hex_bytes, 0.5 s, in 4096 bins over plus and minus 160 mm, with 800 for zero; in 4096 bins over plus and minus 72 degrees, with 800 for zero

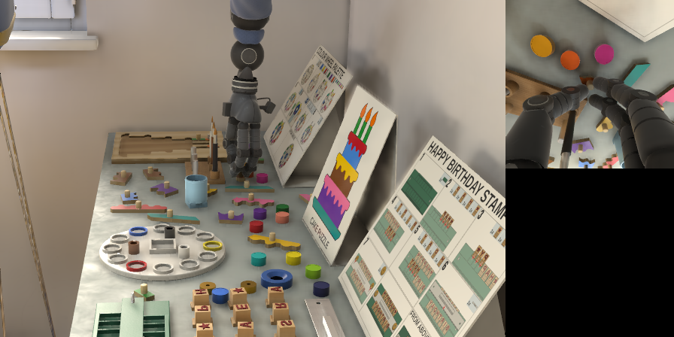R -22 610 1880, -6 99 -9, 47 -5 -88, 2, tips 0 -13 177, 15 14 179, -15 9 178. Camera 648, 1 31 95, 100 -2 0

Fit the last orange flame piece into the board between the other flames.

A1E5DF56482C7E49C8FFF8008008008008008008007FD7F4
